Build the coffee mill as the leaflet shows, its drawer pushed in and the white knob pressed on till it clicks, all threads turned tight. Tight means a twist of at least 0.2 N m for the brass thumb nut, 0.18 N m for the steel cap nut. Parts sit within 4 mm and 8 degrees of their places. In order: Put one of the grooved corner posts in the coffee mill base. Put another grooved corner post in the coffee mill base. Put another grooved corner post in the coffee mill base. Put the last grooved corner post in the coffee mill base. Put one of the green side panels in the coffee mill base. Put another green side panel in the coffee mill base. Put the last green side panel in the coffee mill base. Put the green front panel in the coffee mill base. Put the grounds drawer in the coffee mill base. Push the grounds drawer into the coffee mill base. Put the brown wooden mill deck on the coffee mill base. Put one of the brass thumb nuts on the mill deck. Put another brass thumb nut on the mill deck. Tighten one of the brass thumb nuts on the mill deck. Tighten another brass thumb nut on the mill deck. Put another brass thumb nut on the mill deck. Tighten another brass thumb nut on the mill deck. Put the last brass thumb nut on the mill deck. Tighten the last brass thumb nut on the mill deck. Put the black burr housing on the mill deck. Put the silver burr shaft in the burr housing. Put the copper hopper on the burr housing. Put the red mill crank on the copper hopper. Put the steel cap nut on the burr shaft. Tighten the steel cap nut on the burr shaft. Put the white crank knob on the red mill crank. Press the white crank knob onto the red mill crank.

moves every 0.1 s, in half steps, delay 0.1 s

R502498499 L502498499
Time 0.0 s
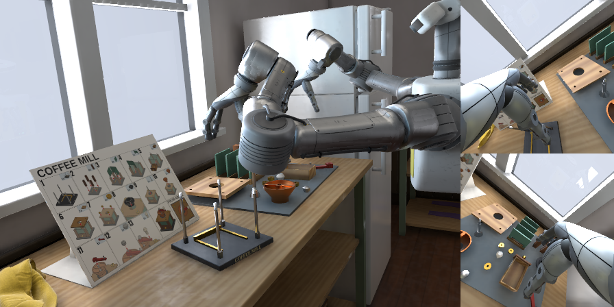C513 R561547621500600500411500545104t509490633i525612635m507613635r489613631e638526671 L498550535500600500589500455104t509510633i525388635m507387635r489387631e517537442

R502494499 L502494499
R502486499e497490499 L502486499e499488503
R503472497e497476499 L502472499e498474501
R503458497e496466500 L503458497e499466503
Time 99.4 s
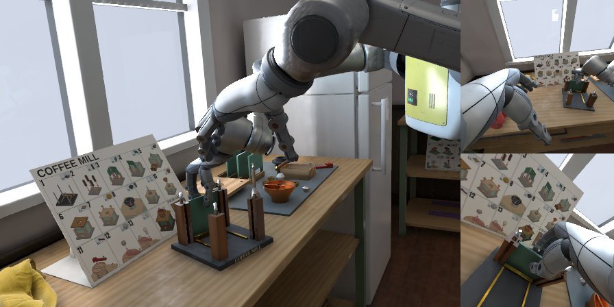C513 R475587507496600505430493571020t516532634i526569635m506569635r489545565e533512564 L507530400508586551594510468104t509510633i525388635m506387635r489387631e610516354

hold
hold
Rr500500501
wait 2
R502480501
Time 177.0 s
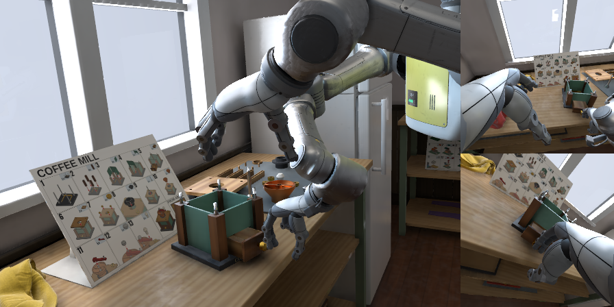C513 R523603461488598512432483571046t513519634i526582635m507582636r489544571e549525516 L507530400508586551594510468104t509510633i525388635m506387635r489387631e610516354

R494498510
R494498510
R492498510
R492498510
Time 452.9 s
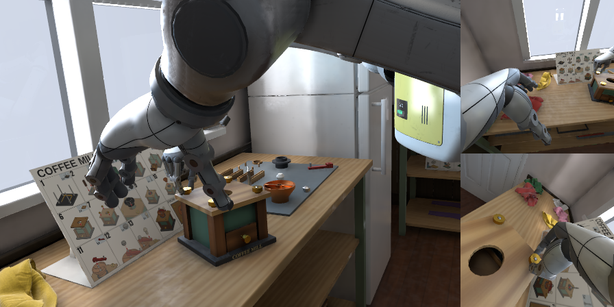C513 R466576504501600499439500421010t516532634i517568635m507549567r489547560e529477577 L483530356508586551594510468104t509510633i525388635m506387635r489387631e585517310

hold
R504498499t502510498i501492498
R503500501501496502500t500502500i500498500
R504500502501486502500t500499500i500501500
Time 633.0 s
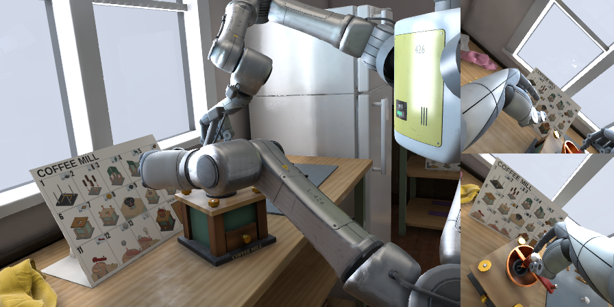C513 R490555500500600500417500556010t516533634i522569636m507549568r489547560e525459558 L467545445494524597600500507017t515472635i517426635m507453580r489457571e562574355

Rt500500499i500501500
Rt499498500i500502500
Rt499492500i499507500m500499504r500499503
Rt498489500i496510500m500499506r500499506
Rt499492500m499500506
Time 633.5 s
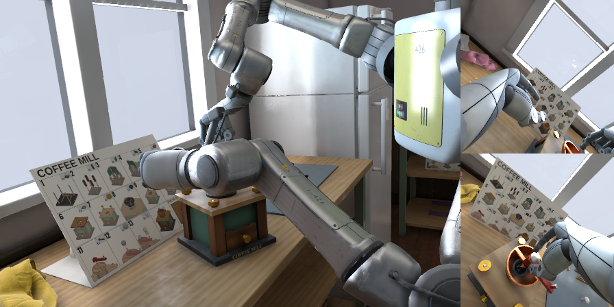C513 R490555500500600500417500556017t515527634i522575636m507548570r489546562e525459558 L467545445494524597600500507017t515472635i517426635m507453580r489457571e562574355

Ri496503499m499500507r500499506
Rm500500506r501499505
Ri498499500m500499505r501498504
hold
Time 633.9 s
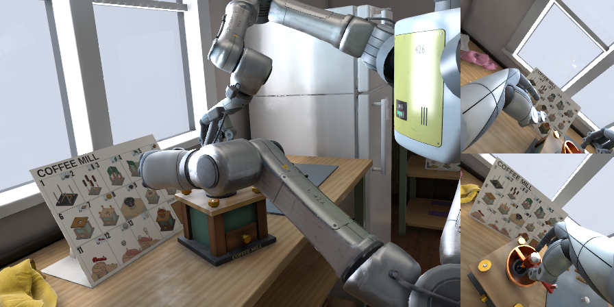C513 R490555500500600500417500556026t514522634i517580635m507547578r489544570e525459558 L467545445494524597600500507017t515472635i517426635m507453580r489457571e562574355

hold
hold
R503494501
R503474501
R503454505500502500500
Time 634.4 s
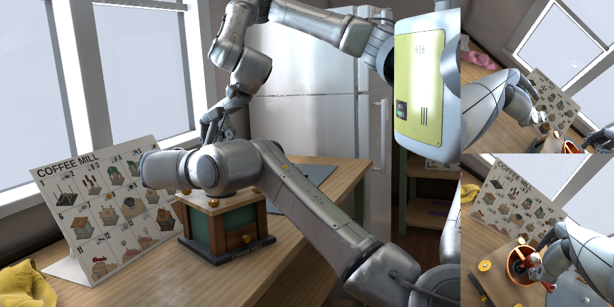C513 R490554500500600500417500556025t514522634i517580636m507547580r490543571e525458558 L467545445494524597600500507017t515472635i517426635m507453580r489457571e562574355

R516452530500514500500e527472523
R529464558500526500500e532476534
R538494578500534500500
R541524590502540499500
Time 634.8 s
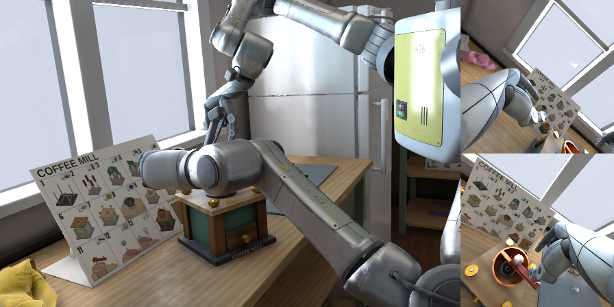C513 R493545508499600500425500566025t514522634i517580636m507547580r490543571e531453563 L467544445494524597600500507017t515472635i517426635m507453580r489457571e562574355

R542540592501542497500
R544544591500542500500
R544544591500544500500
R544544591502542499500e522528543
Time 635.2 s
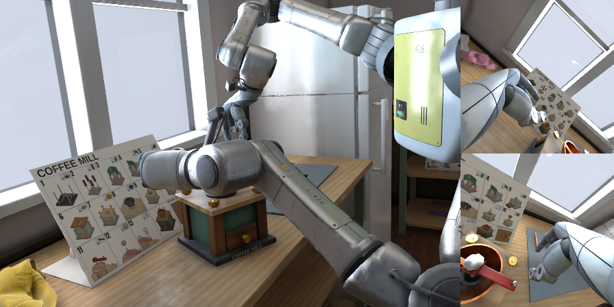C513 R502554528500600499449500586025t514522634i517580636m507547580r490543571e536457574 L466545445494524597600500507017t515472635i517426635m507453580r489457571e562574355

R544544591502542499500
R543544589502542499500
R543544589502542499500
R543544589502540499500
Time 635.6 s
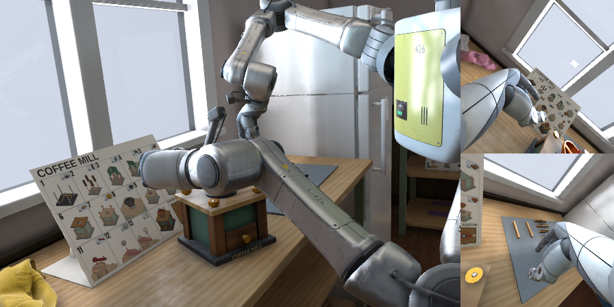C513 R511564548500600499478501598025t514522634i517580636m507547580r490543571e542464586 L467544445494524597600500507017t515472635i517426635m507453580r489457571e562574355

R543542589503540501500
R544542588503542501500e539524541
R543542586500542500500e541522535
R542542588500540500500
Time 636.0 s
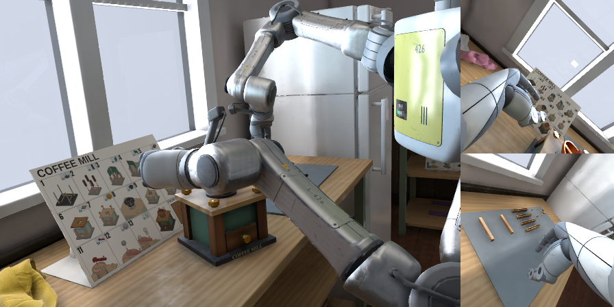C513 R520573567500600500509500600025t514522634i517580636m507547580r490543571e552470596 L467544446494524597600500507017t515472635i517426635m507453580r489457571e562574355

R542542588502540499500
R543544586502542499500
R543542586501542502500e551532533
R542542588501540502500
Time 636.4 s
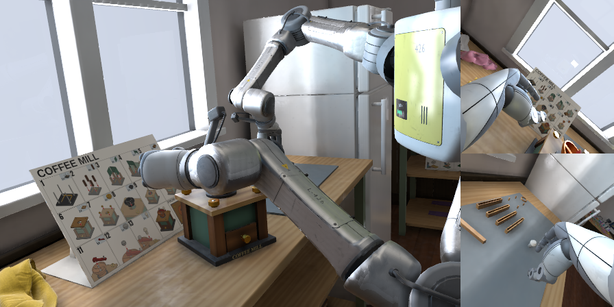C513 R529583586501600500539500592025t514522634i517580636m507547580r490543571e562475604 L467544446494524597600500507017t515472635i517426635m507453580r489457571e562574355

R543542589500540500500
R541540583500538500500
R534534566503532501500
R525526548503524501500
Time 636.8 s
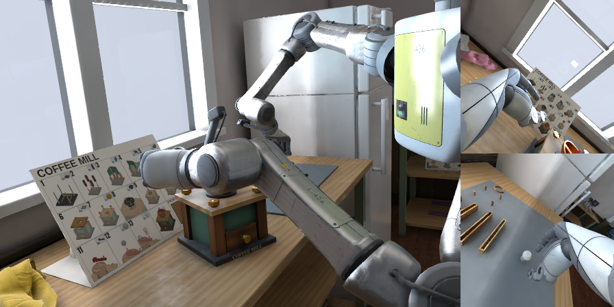C513 R537593605501600499564500577025t514522634i517580636m507547580r490543571e572480610 L467544446494524597600500507017t515472635i517426635m507453580r489457571e562574355

R513512523
R506502506 L502498496
hold
R501496497
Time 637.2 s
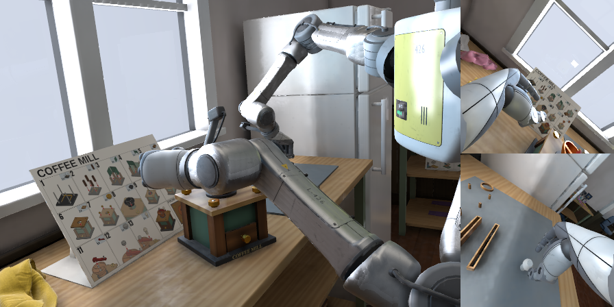C513 R540596610500600500570500572025t514522634i517580636m507547580r490543571e574482611 L467544445494524597600500507017t515472635i517426635m507453580r489457571e562574355

hold
hold
R501498497
R499498496
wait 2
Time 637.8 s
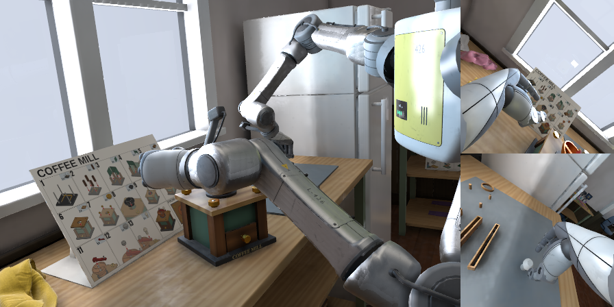C513 R539596610500600500569500572025t514522634i517580636m507547580r490543571e574482610 L467544446494524597600500507017t515472635i517426635m507453580r489457571e562574355

hold
R502510496
R502524496
R501538497500502500500
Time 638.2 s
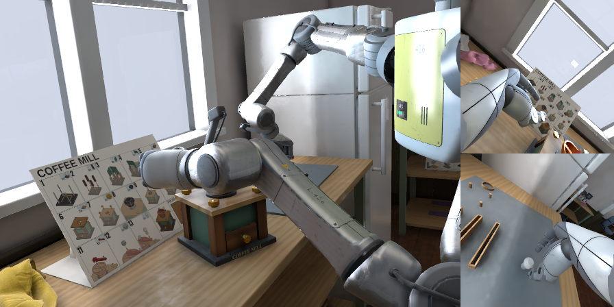C513 R539598609500600500569500572025t514522634i517580636m507547580r490543571e573483610 L467544445494524597600500507017t515472635i517426635m507453580r489457571e562574355

R501546497
R499540496
R499528496
R503514498
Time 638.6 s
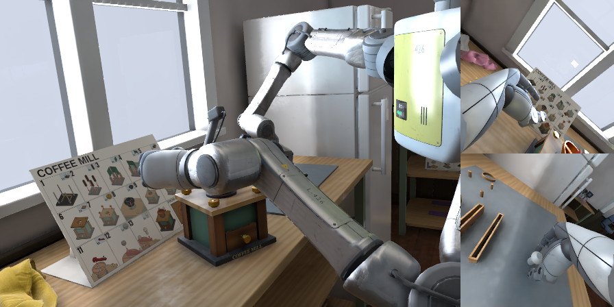C513 R539607609501600500570500571025t514522634i517580636m507547580r490543571e567488609 L467544446494524597600500507017t515472635i517426635m507453580r489457571e562574355

hold
hold
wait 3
Rt500503500i499496499
Rt501504500i500494499
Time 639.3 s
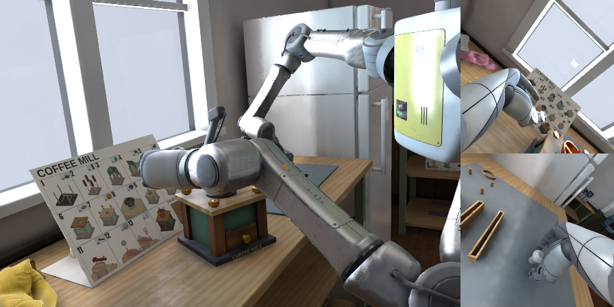C513 R539608609500600500570500571025t514522634i517579636m507547580r490543571e566489609 L467544445494524597600500507017t515472635i517426635m507453580r489457571e562574355

Rt501504500i500495500
Rt501504500i500496500
Ri500496500
Rt501503500i500496500
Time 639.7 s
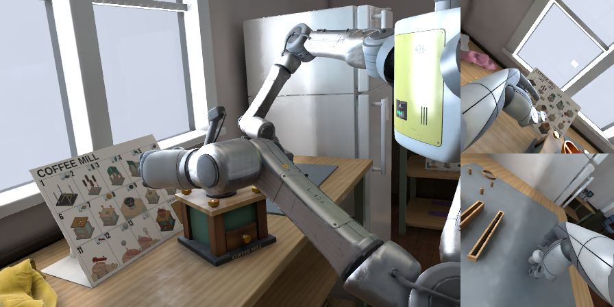C513 R539608609500600500570500571017t515527634i516574635m507547580r490543571e566489609 L467544446494524597600500507017t515472635i517426635m507453580r489457571e562574355

Rt501503500i500496500
Rt501503500i500496500
Rt501503500i500496500
Rt500503500i500496500
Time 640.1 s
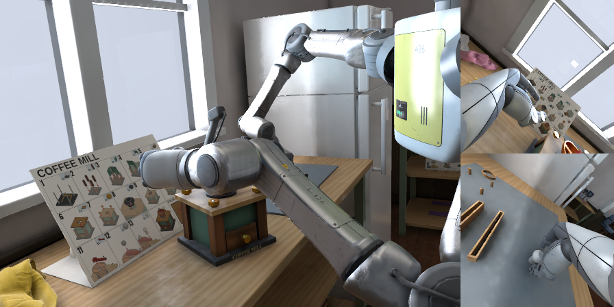C513 R539608609500600500570500571011t515530634i517569635m507547580r490543571e566489609 L467544446494524597600500507017t515472635i517426635m507453580r489457571e562574355

Rt500503500i500495500
Rt500503500i500495500
Rt500503500i500495500
Rt500502500i501497499
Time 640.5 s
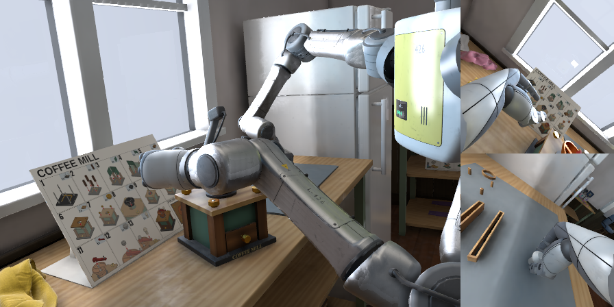C513 R539608609500600500570500571006t516533634i517565636m507547580r490543571e566489609 L467544446494524597600500507017t515472635i517426635m507453580r489457571e562574355

Rt501508498i502491497m500500498r500500498
Rt501515495i502485494m500500496r500500497
R501486497t501517495i502484494r500500497e499490498
R500462493498502501500t502516495i503484494m500500497r500500497e510478501
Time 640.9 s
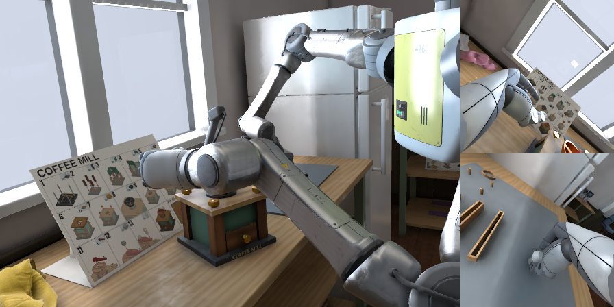C513 R539608609500600500570500571004t516535634i517563635m507547577r490543569e566489609 L467544446494524597600500507017t515472635i517426635m507453580r489457571e562574355

R493442476500514500500t501516495m500500497r500500497
R487432451500530500500t501516495i503484494m500500497r500500497
R477432429500544500500t501515495m500500497r500500497
R469440415500552500500t501515495m500500497r500501497
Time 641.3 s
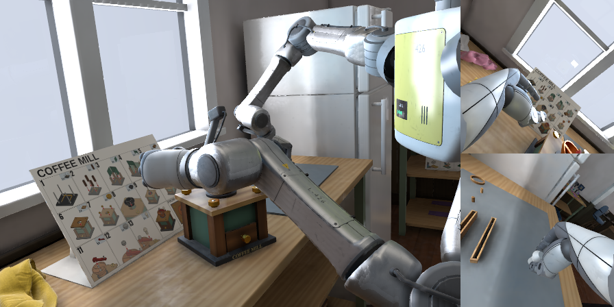C513 R536596602500600500580501560004t516535634i518563635m507547574r490543565e568484609 L467544445494524597600500507017t515472635i517426635m507453580r489457571e562574355

R468446408500556500500t501515495m500500497r500501497
R469448407499558498500t501515495m500500497
R469448407499558498500t501515496m500501497r500501498e463496481
R471446406500558500500t501515496e469492482
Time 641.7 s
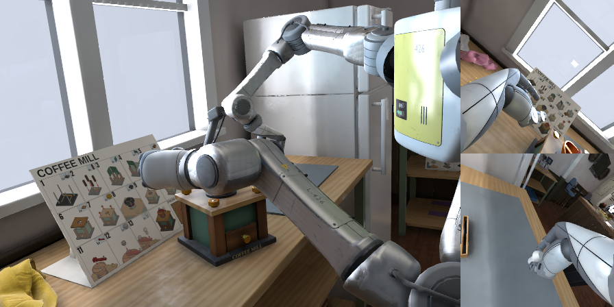C513 R530584583500600500597500523004t516535633i518563635m507547570r490544561e563482606 L467544446494524597600500507017t515472635i517426635m507453580r489457571e562574355

R471446406498556501500t501515495m500501498r499502499e472494483
R469448407497556499500t502515495e476492485
R469448407497558499500t502515495
R468448406498558501500t502515495
